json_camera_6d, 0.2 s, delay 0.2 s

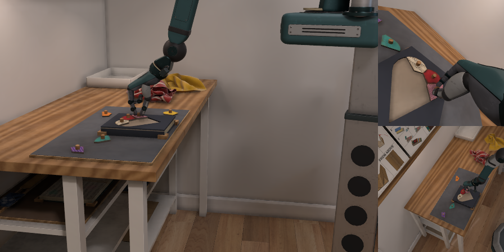R -167 -48 1500, -4 97 23, -97 -9 21, 1, tips 16 35 125, 16 58 126, 6 44 68. Camera 1207, 1 -96 -26
{"arm": {"position": [-0.167, -0.048, 1.500], "rotation": [-0.228, 0.217, -0.949, -0.973, -0.088, 0.214], "gripper": 0.001, "thumb": [0.016, 0.035, 0.125], "index": [0.016, 0.058, 0.126], "middle": [0.006, 0.044, 0.068]}}

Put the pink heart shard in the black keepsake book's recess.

{"arm": {"position": [-0.167, -0.048, 1.501], "rotation": [-0.227, 0.216, -0.950, -0.973, -0.088, 0.213], "gripper": 0.004, "thumb": [0.016, 0.032, 0.125], "index": [0.016, 0.061, 0.126], "middle": [0.006, 0.044, 0.069]}}
